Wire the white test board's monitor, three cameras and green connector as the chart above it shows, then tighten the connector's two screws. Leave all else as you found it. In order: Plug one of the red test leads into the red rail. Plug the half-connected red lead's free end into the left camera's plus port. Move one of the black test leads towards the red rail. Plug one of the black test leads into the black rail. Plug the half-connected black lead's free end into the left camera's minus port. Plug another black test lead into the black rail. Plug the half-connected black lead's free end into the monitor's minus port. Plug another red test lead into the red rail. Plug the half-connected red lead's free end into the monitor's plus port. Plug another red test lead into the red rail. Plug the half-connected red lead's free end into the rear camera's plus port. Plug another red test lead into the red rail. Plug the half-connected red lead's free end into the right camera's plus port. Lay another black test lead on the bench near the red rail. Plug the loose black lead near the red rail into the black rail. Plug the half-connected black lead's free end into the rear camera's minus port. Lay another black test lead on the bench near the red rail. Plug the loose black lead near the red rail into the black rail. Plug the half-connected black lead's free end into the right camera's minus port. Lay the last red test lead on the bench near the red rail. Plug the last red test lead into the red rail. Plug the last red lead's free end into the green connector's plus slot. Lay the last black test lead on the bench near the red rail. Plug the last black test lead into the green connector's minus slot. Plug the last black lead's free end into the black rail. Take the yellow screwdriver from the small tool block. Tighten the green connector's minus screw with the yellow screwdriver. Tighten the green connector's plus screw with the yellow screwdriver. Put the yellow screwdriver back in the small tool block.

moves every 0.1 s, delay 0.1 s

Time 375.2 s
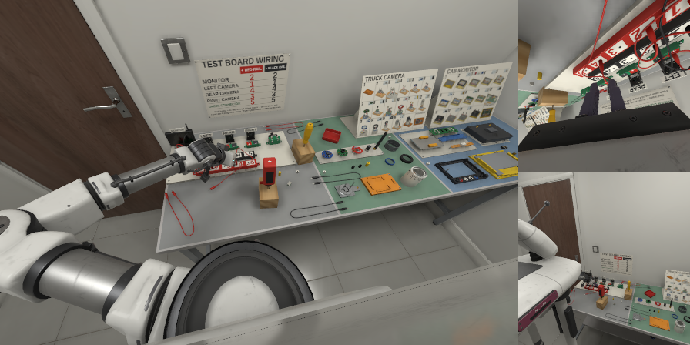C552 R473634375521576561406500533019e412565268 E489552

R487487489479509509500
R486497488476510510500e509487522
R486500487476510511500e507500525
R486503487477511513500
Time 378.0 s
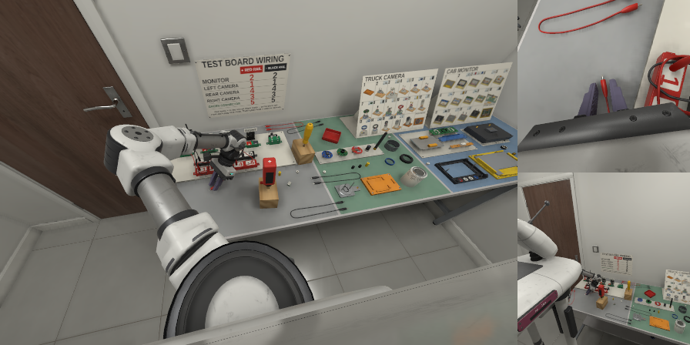C552 R453661356453579460435500576022e438567316 E489552

hold
R500501500500500500478
R500500501
hold
hold
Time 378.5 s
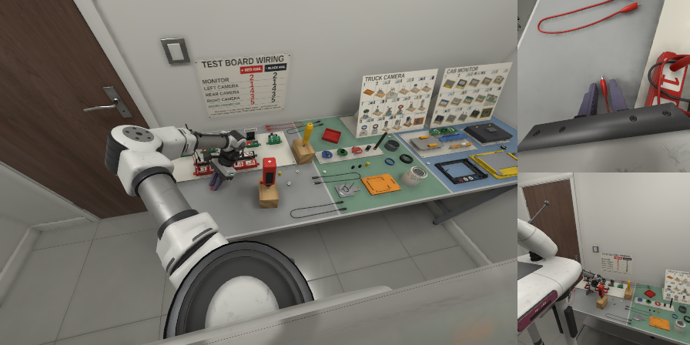C552 R453662356453579460435500576022e439567316 E489552

hold
hold
hold
hold
R500487500501500499500
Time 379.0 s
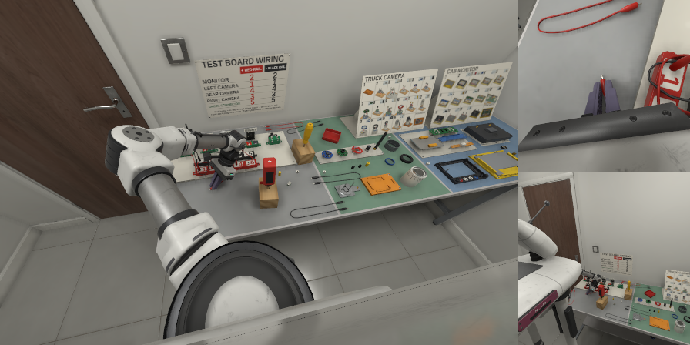C552 R453662356453579460435500576008e439567316 E489552

R500473500502498498500
R500459500506494493500e485473479
R500453502511489488500e479467468
R502457511515485485500
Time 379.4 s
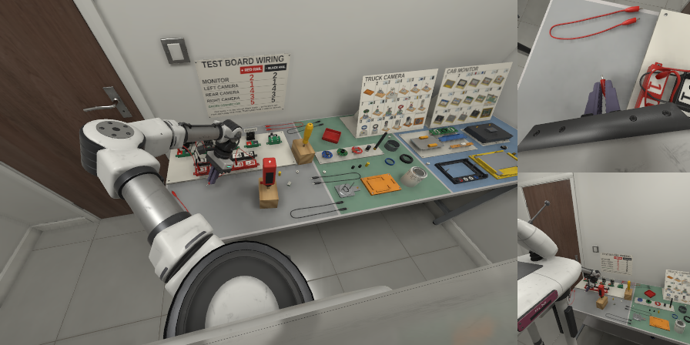C552 R453648356461585464431499572008e435560311 E489552

R504466521517484484500
R505476531519483485500
R506483537521483486500e488501483
R507486539522483488500e490502485
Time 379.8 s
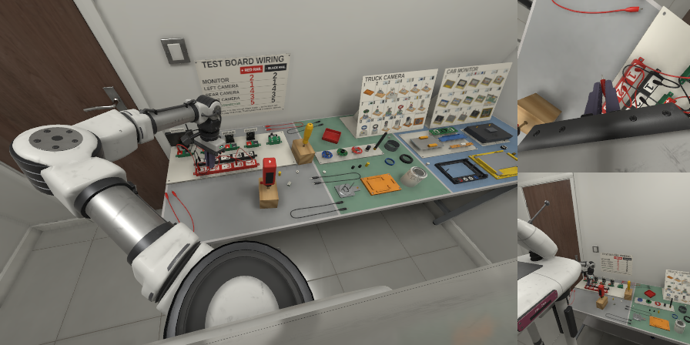C552 R455635366489598482415500553008e427554298 E489552

R507487540523483489500e490506486
R507490541523484490500e491508488
R506493541524484492500e492508490
R507497542525484494500e494508493
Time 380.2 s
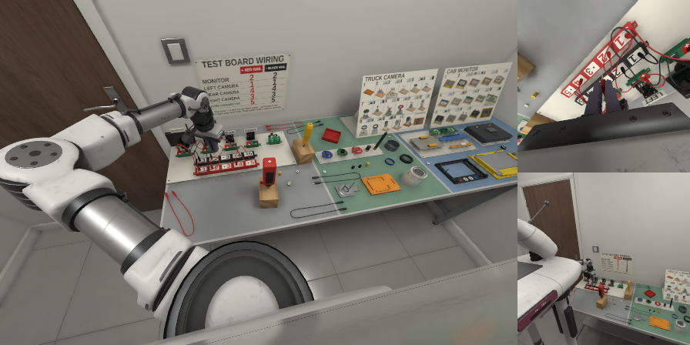C552 R458629384505599515405500530008e423555293 E489552

R507500542525483495500e496508496
R507502542525483496500e500507503
R507504541526484498500
R508509539526484500500
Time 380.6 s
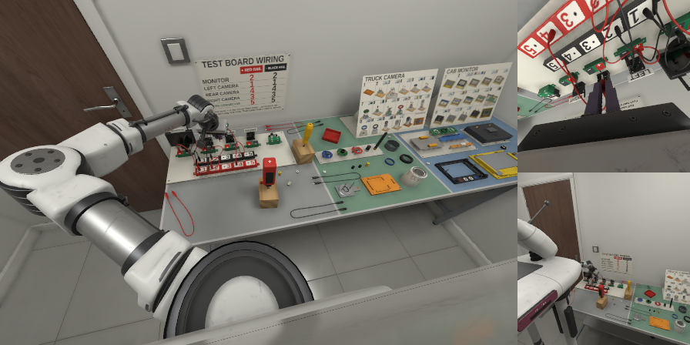C552 R460629402502586551400500504008e421559292 E489552

R508514534525485501500
R507525521520488502500
R504535508514491502500
R503534502508495501500e502539503
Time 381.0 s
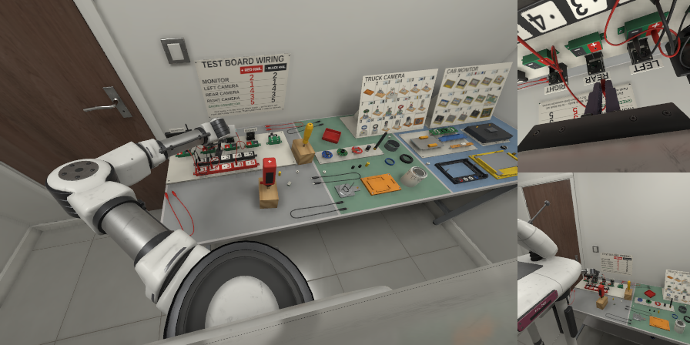C552 R462637414487566574401500483008e422572297 E489552

R502527500e503522503
R501515499
hold
hold
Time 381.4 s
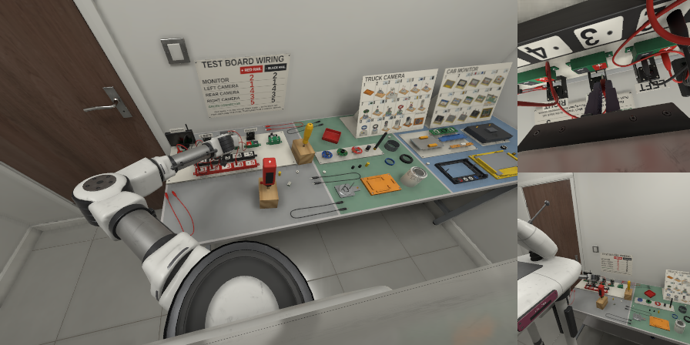C552 R462647414485562577402500480008e423584298 E489552

R500504500
R500508500
R500509500
R501506499
